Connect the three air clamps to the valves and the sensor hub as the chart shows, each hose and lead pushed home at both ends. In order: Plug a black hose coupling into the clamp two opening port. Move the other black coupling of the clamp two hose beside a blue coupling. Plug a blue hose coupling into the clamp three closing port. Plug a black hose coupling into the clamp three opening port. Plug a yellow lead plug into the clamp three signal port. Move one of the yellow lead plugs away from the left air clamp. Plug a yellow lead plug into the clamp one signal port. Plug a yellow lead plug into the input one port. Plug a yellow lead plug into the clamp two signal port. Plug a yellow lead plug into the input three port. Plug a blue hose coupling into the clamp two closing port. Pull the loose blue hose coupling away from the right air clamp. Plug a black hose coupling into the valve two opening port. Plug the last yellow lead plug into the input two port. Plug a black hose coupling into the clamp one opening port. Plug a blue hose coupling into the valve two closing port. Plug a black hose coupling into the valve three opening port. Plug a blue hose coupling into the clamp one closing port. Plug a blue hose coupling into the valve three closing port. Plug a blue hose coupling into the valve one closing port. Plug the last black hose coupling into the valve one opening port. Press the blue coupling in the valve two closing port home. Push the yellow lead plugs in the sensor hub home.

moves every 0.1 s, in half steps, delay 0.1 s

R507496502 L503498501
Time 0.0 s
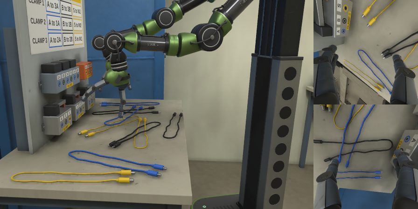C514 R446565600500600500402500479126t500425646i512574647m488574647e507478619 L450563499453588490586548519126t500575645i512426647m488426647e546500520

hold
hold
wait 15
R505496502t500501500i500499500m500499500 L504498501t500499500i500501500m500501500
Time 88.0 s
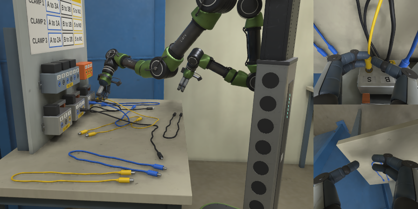C514 R534579656462592508478500402026t500478629i512521631m488521631e630556612 L426584607478597505480500402005t500518627i512499628m488494630e507534565

L489498500
L491498499
L494496500
hold
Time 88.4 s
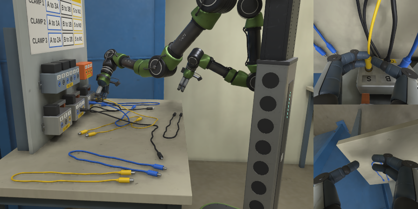C514 R534579656462592508478500402026t500478629i512521631m488521631e630556612 L425584607478597505480500402005t500518627i512499628m488494630e506533565

hold
hold
L494496500t500489494i500507496m500511493
L489496500t500486492i500508495m500513492
L481496501i500509495
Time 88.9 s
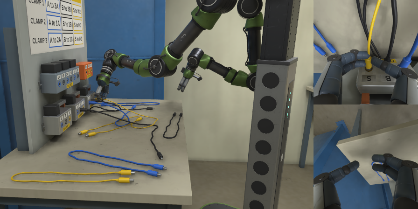C514 R534579656462592508478500402026t500478629i512521631m488521631e630556612 L424584607478597505480500402004t500518627i512500628m488494630e506532565

L477496500m500514492
L474496499
L474496499
L478496499t500487493
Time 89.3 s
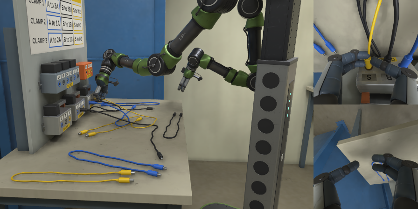C514 R535579656462592508478500402026t500478629i512521631m488521631e630556612 L423584607478597505480500402003t500517626i512500628m488494631e504530566

hold
hold
hold
L487496500
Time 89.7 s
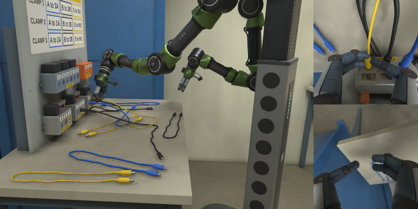C514 R535579656462592508478500402026t500478629i512521631m488521631e630556612 L422584607478597504480500402003t500517626i512500628m488494631e504530566

L494496500
L502496499
L506496500
L508498499
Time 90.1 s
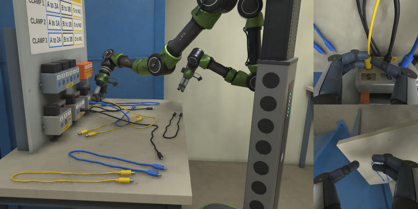C514 R534579656462592508478500402026t500478629i512521631m488521631e630556612 L423584607477597505480500402003t500517626i512500628m488494631e505531566

hold
L506498498
Lt500490495i500506496m500512493
Li500507496
Lt500488494i500508495m500513492
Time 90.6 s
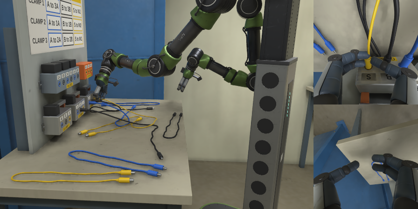C514 R534579656462592508478500402026t500478629i512521631m488521631e630556612 L423584607477597505480500402004t500518627i512500629m488494631e505532565

R502500499501498502500 Lt500489495i500506496m500511493
Lt500494498i500496499m500502496
R501498502 Lt500500502i500485502m500491499
Lt500502503i500483502m500488500
Li500484501m500488500
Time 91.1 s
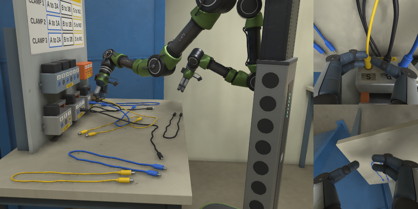C514 R534579656462592508479500402026t500478629i512521631m488521631e630556612 L423584607477597505480500402010t500518628i512491630m488490630e505532565

R500500500 Lt500502502
L503496501t500502501i500497500m500497500
L504492501
L510484498
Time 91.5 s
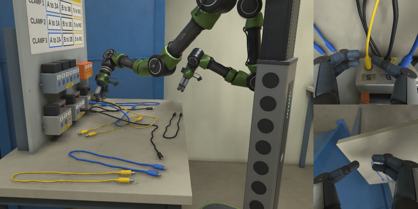C514 R534579657462592508479500402026t500478629i512521631m488521631e630556612 L423584607477597505480500402023t500521630i512480631m488481630e505532566

L521476494t500500499
R502498499 L532470484t500499499
L544468469503502501500
L553476442t500501500i500498500m500498500
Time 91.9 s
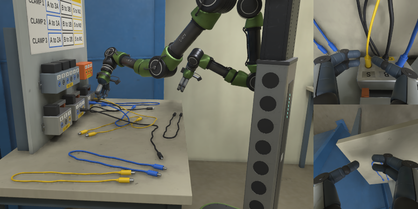C514 R534579657462592508479500402026t500478629i512521631m488521631e630556612 L427580606477597505480500402023t500521630i512481631m488481631e509536563

L561486416503504503500
L563500392504504505500
L566508376504506505500
L564514366505506507500
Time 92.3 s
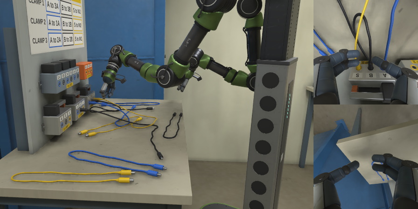C514 R534579657462592508479500402026t500478629i512521631m488521631e630556612 L436578593475597508477502403025t500522630i512479631m488479631e520547551

L565514363505506507500
L564516362503504508500
L564516362501504508500
L561516369501504508500
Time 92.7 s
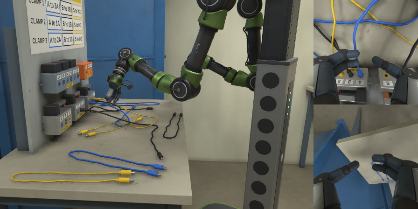C514 R534579656462592508479500402026t500478629i512521631m488521631e630556612 L446581571472595511474504403026t500522630i512479631m488479631e537555535

L557514381500504506500
L546510404500504506500
L535508428
L521506454
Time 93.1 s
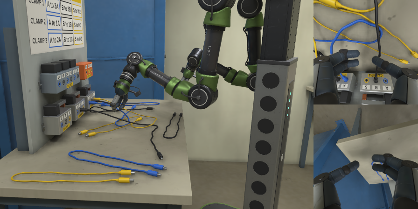C514 R534579656462592508479500402026t500478629i512521631m488521631e630556612 L455583553469594513472504404026t500522630i512479631m488479631e551558525

L513502476499500503500
L505500492
hold
hold
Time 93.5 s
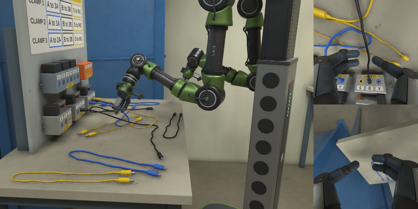C514 R534579657462592508479500402026t500478629i512521631m488521631e630556612 L457584548467594513471503404026t500522630i512479631m488479631e554558523

hold
B501500502
B502500509
B504500518
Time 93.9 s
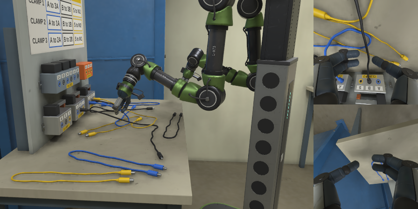C514 R533579656461592508480500402026t500478629i512521631m488521631e629556612 L457584547467594512472503404026t500522630i512479631m488479631e554558523

B507501528
B510501538
B513501548
B514501556
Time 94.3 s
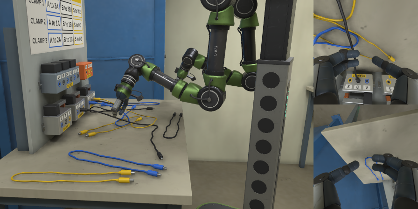C514 R520579650461592504490500401026t500478629i512521631m488521631e620556616 L455584534466594509482503402026t500522630i512479631m488479631e555558520

B516502563
B518502569
B520502575
B520503580
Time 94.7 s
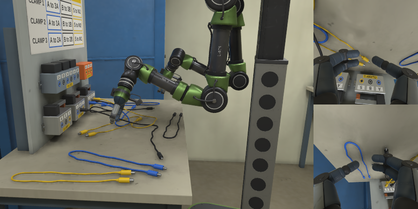C514 R497579636461592496509500400026t500478629i512521631m488521631e602556622 L456584510465594502502503400026t500522630i512479631m488479631e556558515

B521503583
B521503585
B522503586
B522503586
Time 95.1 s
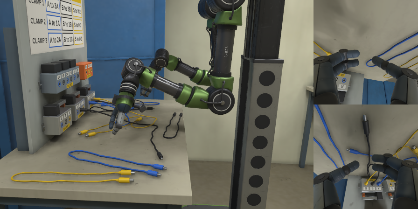C514 R473579612463592487533500406026t500478629i512521631m488521631e579556624 L464584479466594494526503403026t500522630i512479631m488479631e560558509

B521503584
B520503581
B520502577
B519502572
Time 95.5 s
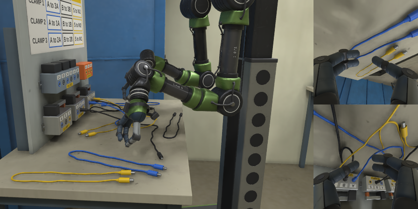C514 R457579584467592479554500416026t500478629i512521631m488521631e556556620 L478584453468594486547503412026t500522630i512479631m488479631e565558504

B517502565
B514502558
B512501550
B510501542
